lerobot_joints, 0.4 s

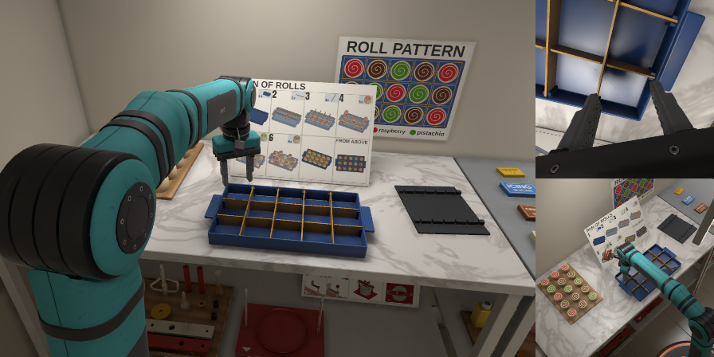R joints 8 2 99 0 78 -34, 676 -85 92, 0 -1 -100, -44 90 -1, 55. Base. Camera -149 -205 599, 85 4 -52, 6 -100 2
{"j1.pos": 7.8, "j2.pos": 2.5, "j3.pos": 98.9, "j4.pos": -0.3, "j5.pos": 78.3, "j6.pos": -33.8, "grip.pos": 50, "forward.pos": 0.0, "left.pos": 0.0, "turn_left.pos": 0.0}

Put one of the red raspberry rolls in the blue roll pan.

{"j1.pos": 1.8, "j2.pos": 5.5, "j3.pos": 95.7, "j4.pos": 0.2, "j5.pos": 78.7, "j6.pos": -46.3, "grip.pos": 50, "forward.pos": 0.0, "left.pos": -0.1, "turn_left.pos": 0.0}
